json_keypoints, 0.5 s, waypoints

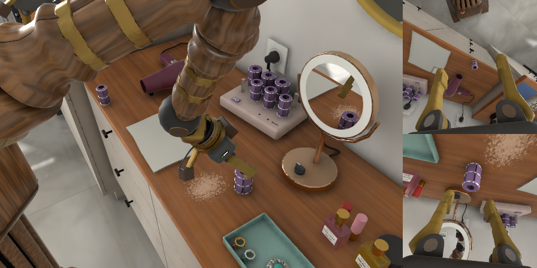R 302 -513 105, 37 -45 -81, 77 63 0, 63. L 427 -51 267, 0 0 -100, 0 100 0, 100. Camera -177 -562 622, 71 19 -68, 23 -97 -4
{"right": {"points": [257.5, -458.2, 202.4, 269.7, -539.0, 105.2, 333.9, -486.4, 105.1]}, "left": {"points": [427.7, -50.9, 387.0, 427.4, 9.3, 267.1, 427.5, -110.7, 266.9]}}

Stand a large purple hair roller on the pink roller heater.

{"right": {"points": [256.8, -459.6, 200.4, 269.1, -540.1, 103.0, 333.6, -487.8, 103.3]}, "left": {"points": [427.6, -50.7, 386.9, 427.5, 9.5, 267.0, 427.5, -110.5, 266.8]}}
